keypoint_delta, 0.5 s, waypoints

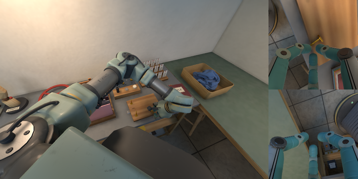R 582 382 -228, 0 100 0, -89 0 46, 22, tips 0 -19 147, 16 9 146, -16 9 146. L 133 564 313, -23 92 33, -51 -40 76, 11, tips 0 14 146, 12 -7 146, -11 -7 146. Base. Head 28 48. Camera 624, 0 75 66, 100 0 0

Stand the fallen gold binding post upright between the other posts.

R499499500504501499496501503t500500500i500500500m500500500 L523536474459444550457468554t500501501i502499501m498499501 B500500500 E495500
